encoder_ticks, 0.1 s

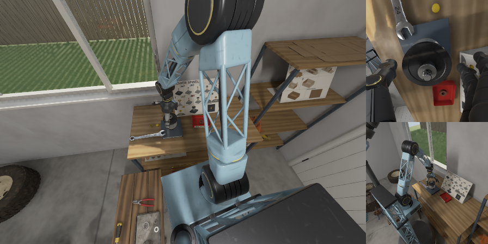R joints 2 23 14 124 -11 34 46, 576 83 160, 1 -1 -100, 90 -44 1, 129, tips 0 -77 180, 30 100 173, 0 76 181, -30 94 176. Torso joints 531. Camera 10 179 854, 57 -20 -80, -33 -94 0
2076,2307,2208,3461,1919,2432,2570,129,0,-77,180,30,100,173,0,76,181,-30,94,176,531

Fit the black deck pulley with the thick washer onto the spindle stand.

2076,2307,2208,3460,1919,2433,2570,152,0,-91,176,30,122,159,0,91,178,-30,117,162,531
